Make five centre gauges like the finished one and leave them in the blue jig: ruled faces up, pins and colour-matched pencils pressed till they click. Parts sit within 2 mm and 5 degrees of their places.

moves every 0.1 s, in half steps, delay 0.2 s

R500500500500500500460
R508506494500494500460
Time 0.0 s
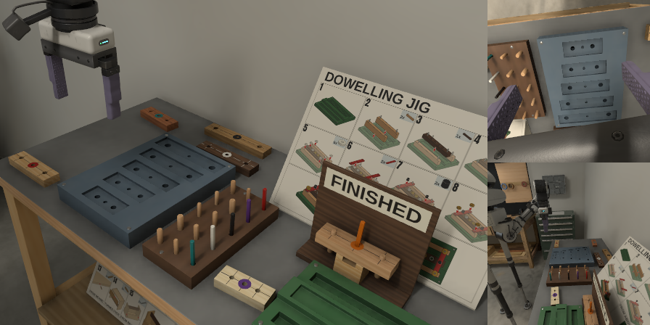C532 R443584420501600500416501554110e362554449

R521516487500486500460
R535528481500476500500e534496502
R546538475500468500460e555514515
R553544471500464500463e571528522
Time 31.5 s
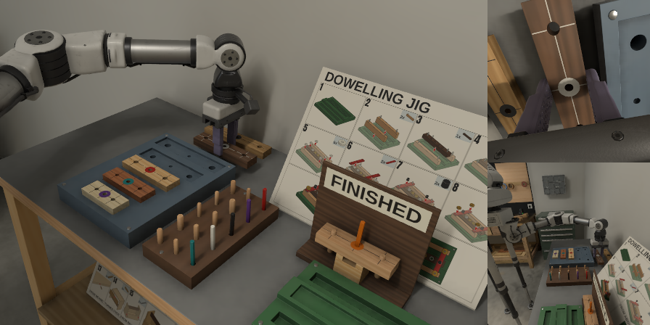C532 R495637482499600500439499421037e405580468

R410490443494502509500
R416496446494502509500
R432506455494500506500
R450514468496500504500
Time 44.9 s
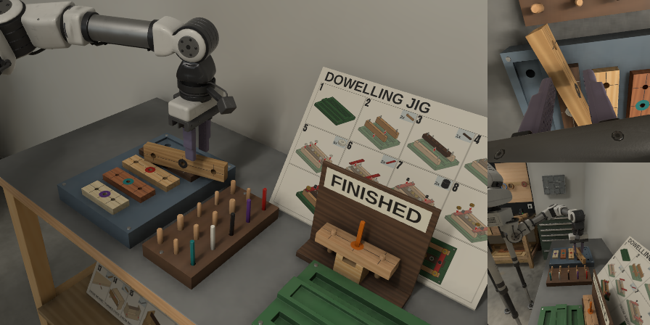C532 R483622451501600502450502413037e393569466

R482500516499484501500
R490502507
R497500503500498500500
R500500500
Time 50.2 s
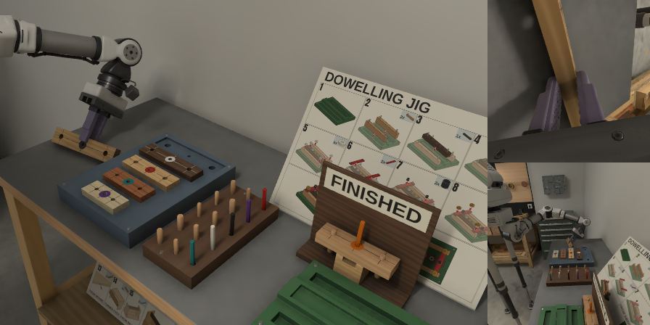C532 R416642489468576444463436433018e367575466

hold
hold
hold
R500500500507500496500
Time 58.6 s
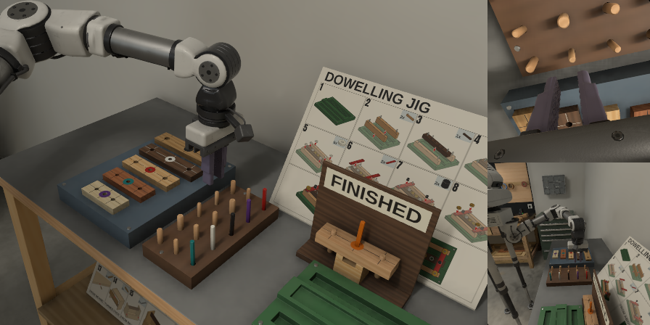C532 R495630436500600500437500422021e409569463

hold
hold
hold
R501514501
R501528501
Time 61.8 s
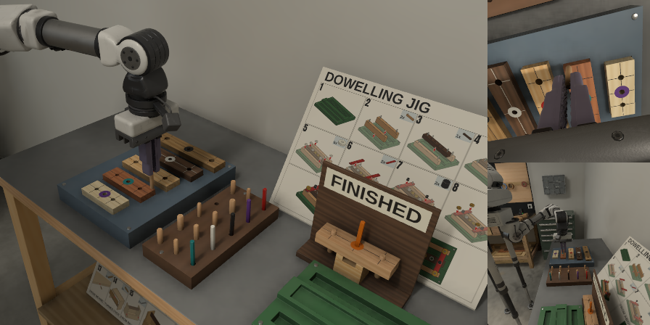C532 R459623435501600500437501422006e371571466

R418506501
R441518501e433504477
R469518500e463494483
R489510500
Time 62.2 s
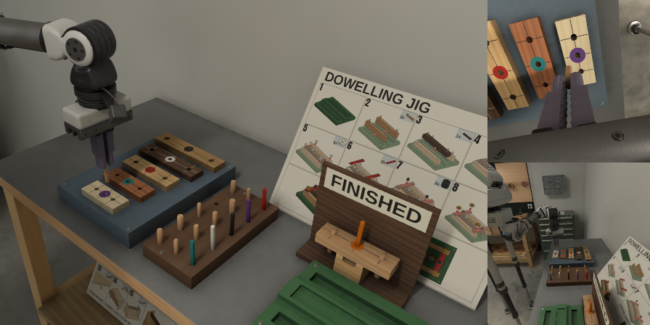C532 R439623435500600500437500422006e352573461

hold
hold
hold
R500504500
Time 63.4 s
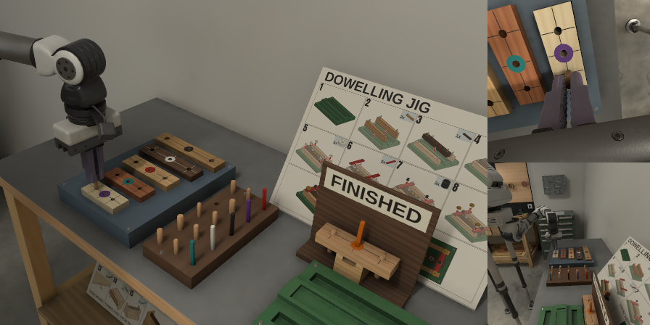C532 R437632435500600500437500422006e351575461

R500518500501500499510
R500510500501500499508
hold
R500500500
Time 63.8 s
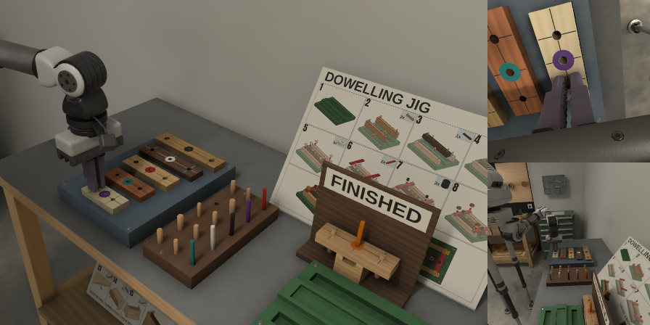C532 R437636435500600500437500422006e351577462

R500498500
R500490500
R500482500
R500484500
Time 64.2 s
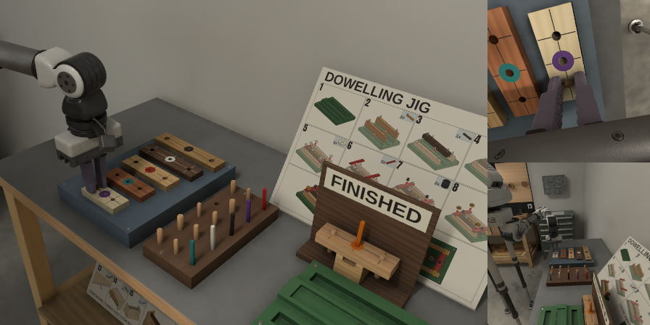C532 R437635435500600500437500422014e351576461

R500492500
hold
hold
R500500500500500500486
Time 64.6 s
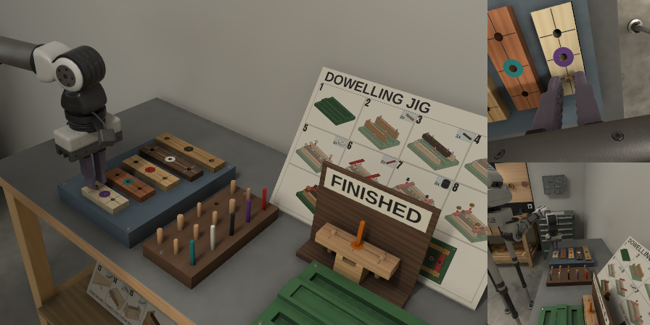C532 R437633435500600500437500422014e350575461

hold
hold
hold
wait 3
R500508500
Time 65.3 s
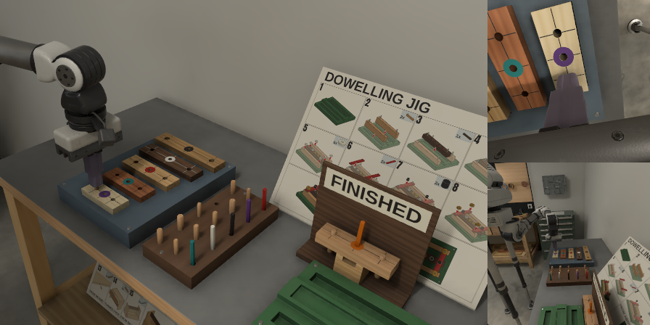C532 R437633435500600500437500422000e350575461

R500516500
R500522500
R499524499
R499530499
R500534500
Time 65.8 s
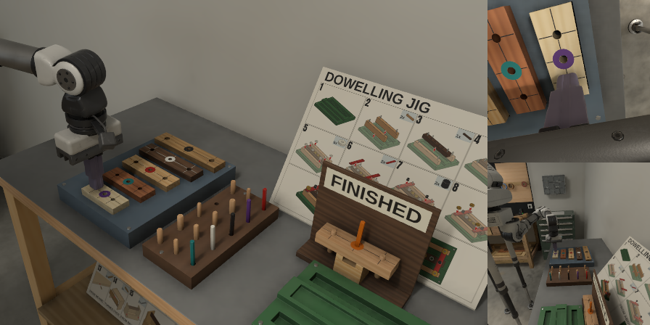C532 R437635435501600501437501422000e351576461

R500536500
hold
hold
R500516500
R504496499496500501521
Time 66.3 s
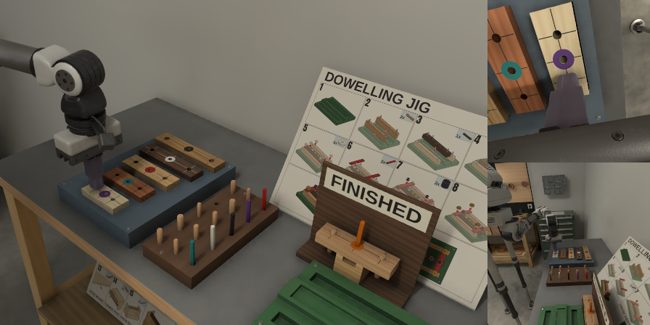C532 R437635435501600501437502422000e351576461

R523488494
R547482490
R569486486
R583494483
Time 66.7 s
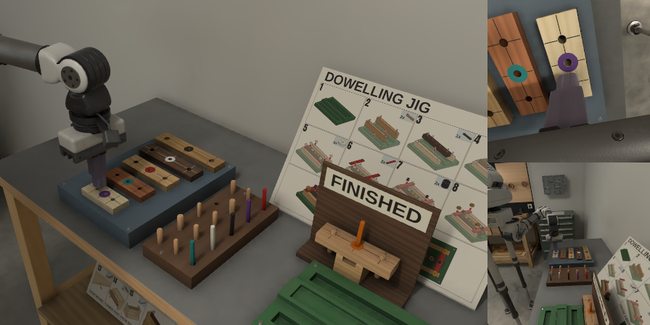C532 R442633434500600500437500422002e356574463

R593496482
R597496481
R599496479
R599496479
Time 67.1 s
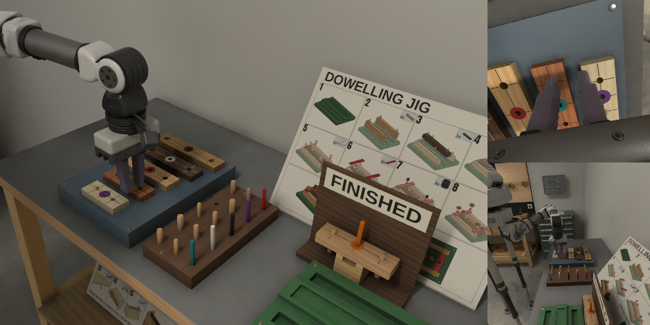C532 R461631430500600499437499422021e378571467

R595496481
R587498482
R572500486
R555504489
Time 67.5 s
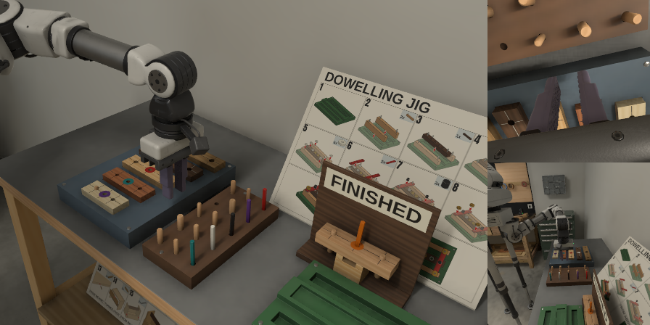C532 R480630426500600499437499422021e399570466

R531504494
R511504497
hold
R500500500
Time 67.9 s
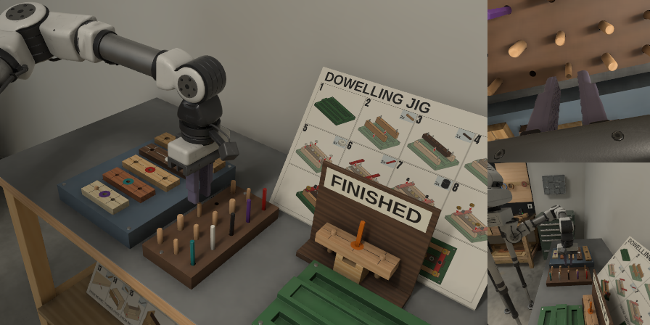C532 R488631425500600500437500422021e406570464

hold
hold
R499512499501500501500
R500524497
R501526499
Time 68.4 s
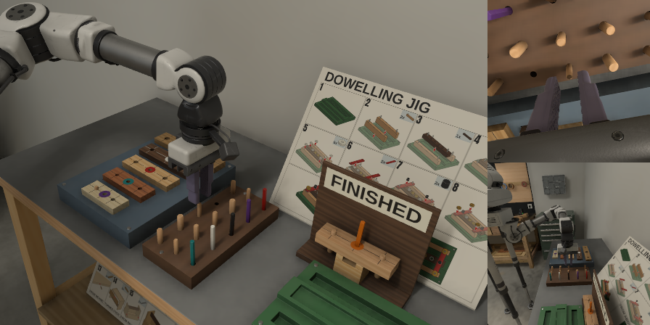C532 R488632425500600500437500422021e407570464

R500522500
hold
hold
R500500500
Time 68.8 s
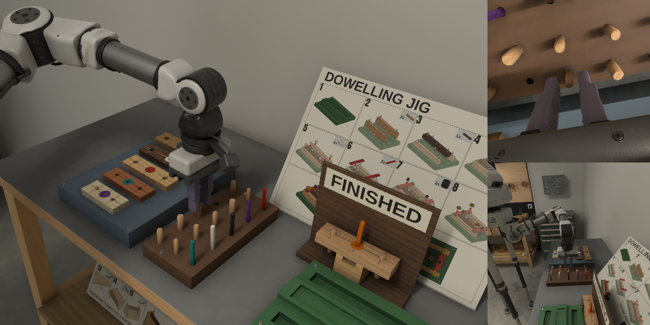C532 R488636424500600500437500422021e407572465

R500500500500500500479
hold
hold
hold
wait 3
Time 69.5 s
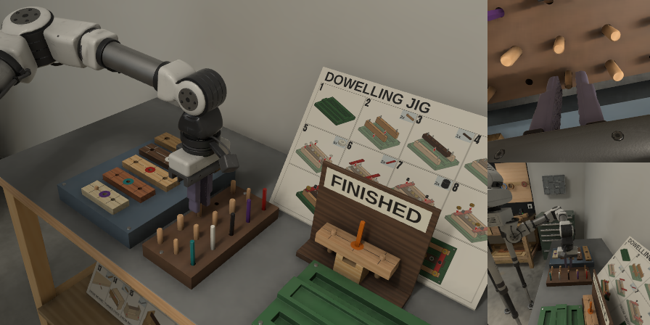C532 R488636424500600500437500422007e407572465

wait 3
R500494500
R500484500
R500468500
R496460501
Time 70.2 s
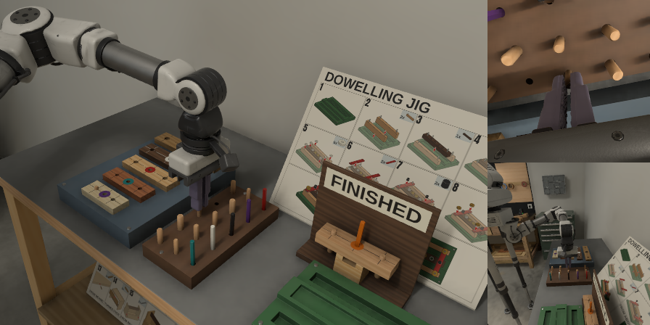C532 R488635424500600500437500422006e407571464

R473468502
R446482503
R422488508
R410486507
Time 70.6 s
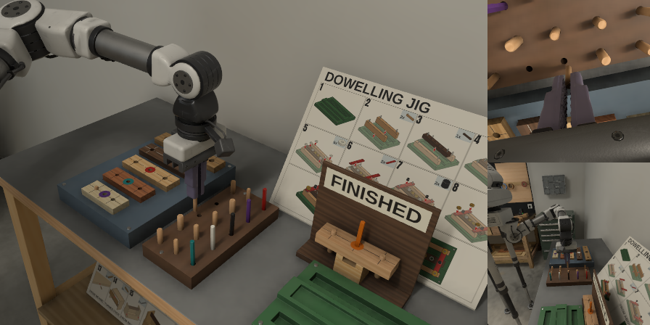C532 R483628425500600500437500422006e402568465

R404484507
R404484507
R408486505
R417490505
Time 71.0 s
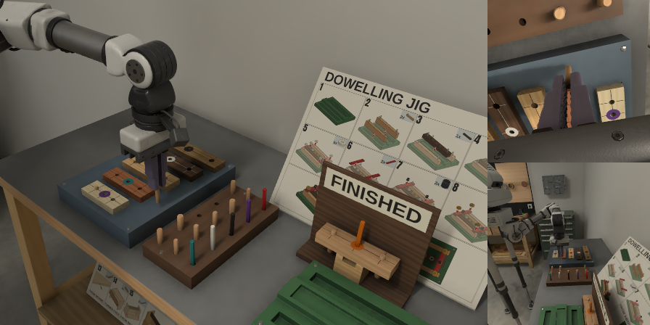C532 R463625426500600500437500422006e382567466

R431496505
R446502503
R469504503
R489504500500500500500
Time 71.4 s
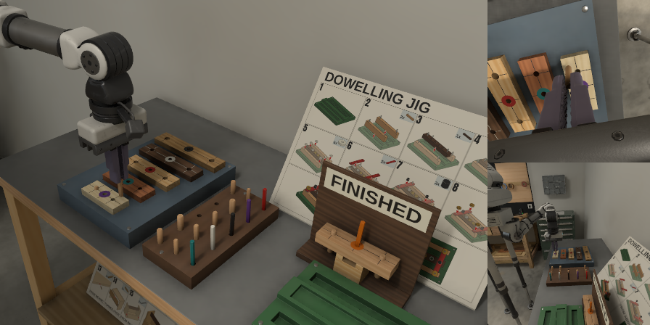C532 R448624427500600500437500422006e366568464

hold
R500502500
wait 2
R501504499
R500508497
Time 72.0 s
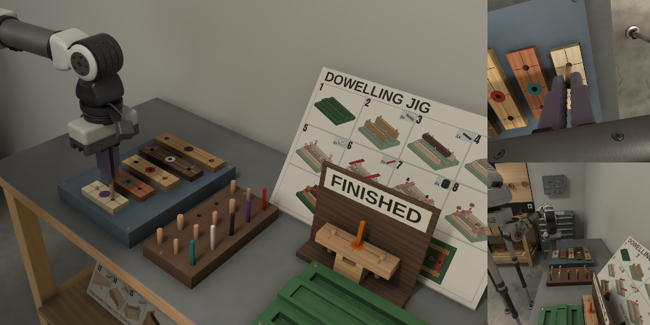C532 R447625427500600500437500422006e364569464

R499512499
R500514500
R500522500
R501528499
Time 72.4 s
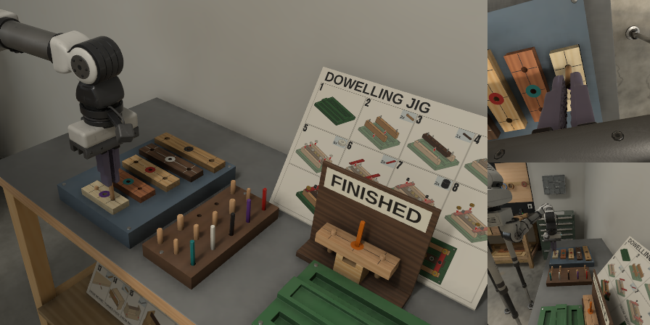C532 R447627427500600500437500422006e364570464

R500532500
R500532500
R500526500
R500518500500500500510
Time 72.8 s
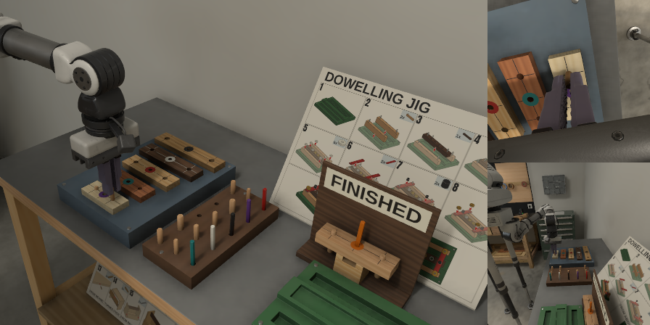C532 R447633427500600500437500422006e365572465

R500508500500500500508
hold
R500500500
R500498500
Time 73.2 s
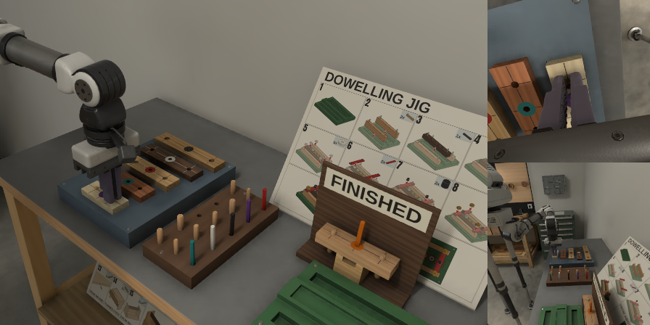C532 R447636427500600500437500422015e365573465

R500490500
R500482500
R500486500
R501494501
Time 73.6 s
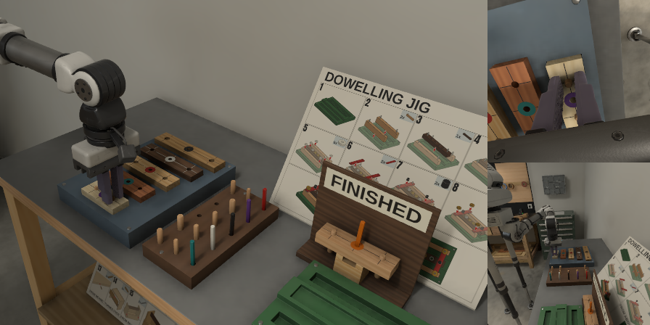C532 R447634427500600500437500422014e365572465

hold
R500500500
R499500499500500500486
hold
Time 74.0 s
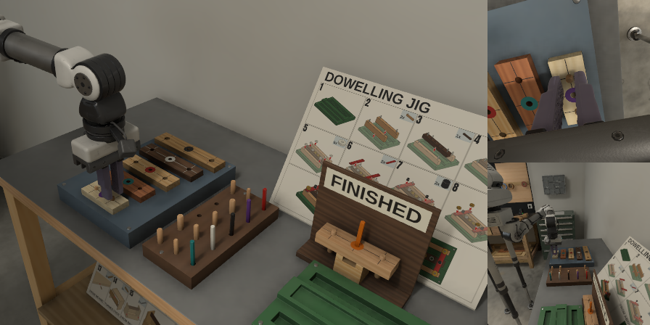C532 R447633427500600500437500422014e365572465

hold
hold
hold
hold
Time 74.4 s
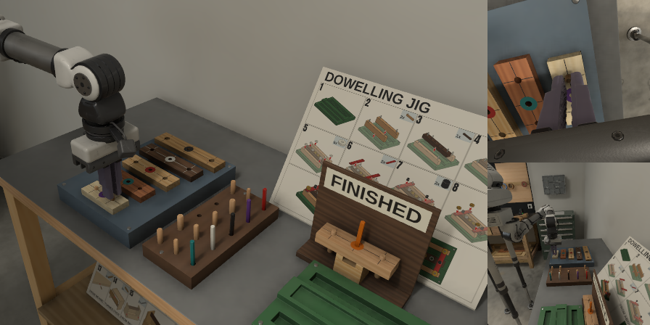C532 R447633427500600500437500422000e365572465

hold
R500508500
R500516500
R500520500
R500524500
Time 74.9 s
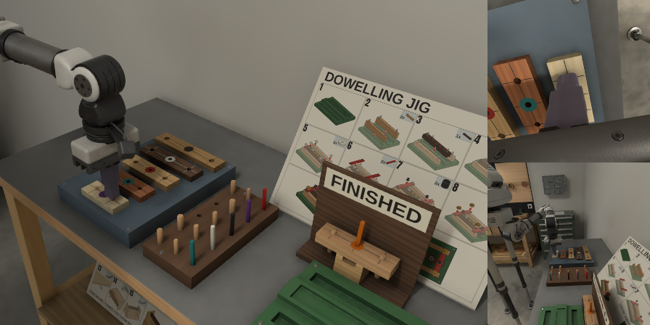C532 R447634427500600500437500422000e365573465

R500532500
R500534500
R500536500
hold
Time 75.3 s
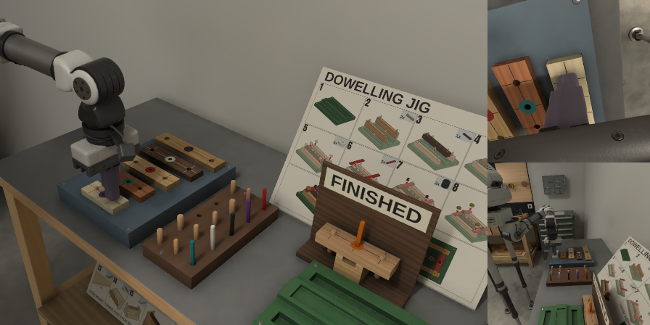C532 R447635427501600501437501422000e365573465

hold
R500514500
R503498497499500501521
R522492483
R545490463
R562490448
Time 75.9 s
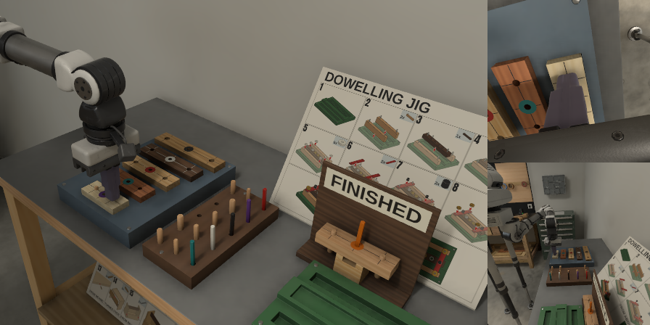C532 R447634426500600501438500422000e368572465

R571492441
R577492435e617494500
R577492435e620520500
R573492437e613522493
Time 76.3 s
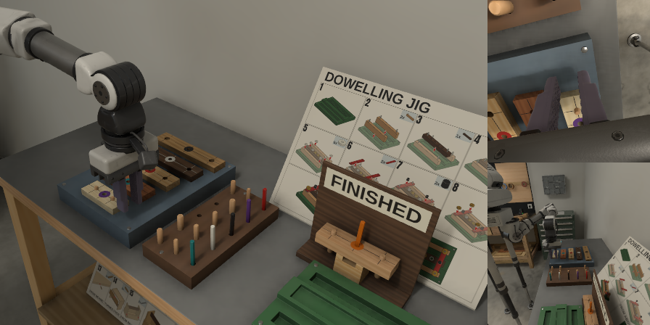C532 R461632415500600501437500422021e390568466

R567494443
R556498451
R543500464
R525502480
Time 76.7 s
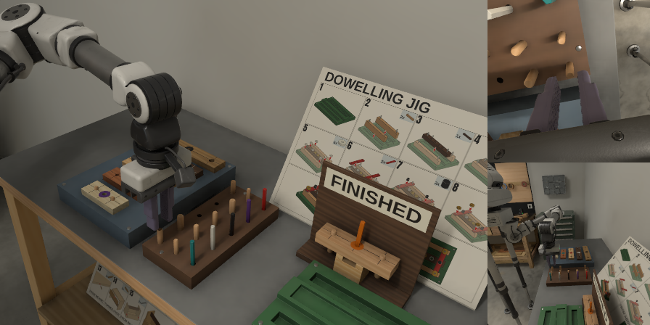C532 R475631403499600500437500422021e411570463

R511502491
hold
hold
hold
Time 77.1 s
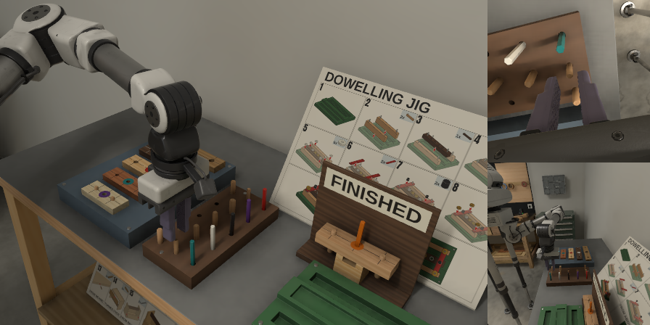C532 R480631399500600500437500422021e415569461

R500514500
R499524499
R499526499
R499522499
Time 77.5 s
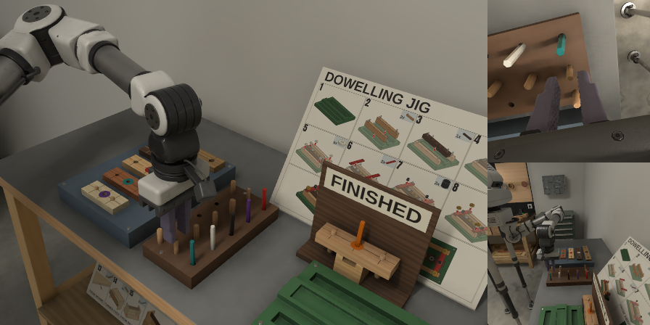C532 R480633398500600500437500422021e416570461

R500514500
hold
hold
R499500501499502499479
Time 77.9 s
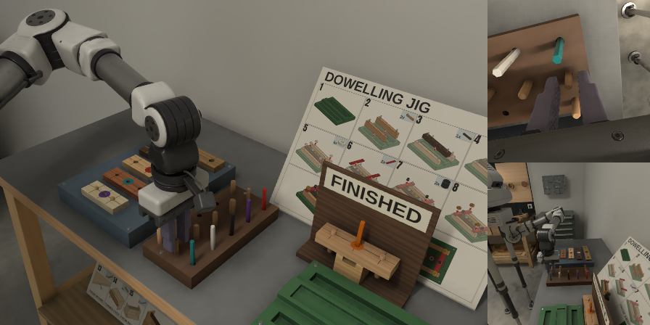C532 R480637398500600500437500422021e416572462

hold
R500500500500500500500
hold
hold
hold
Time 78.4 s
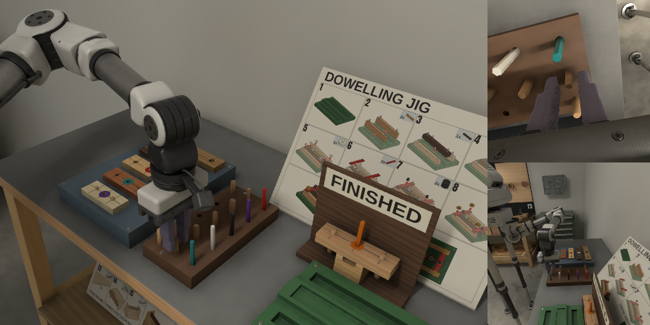C532 R480636398500600500437500422014e416572462

hold
hold
R500492500
R500482500
R500468500
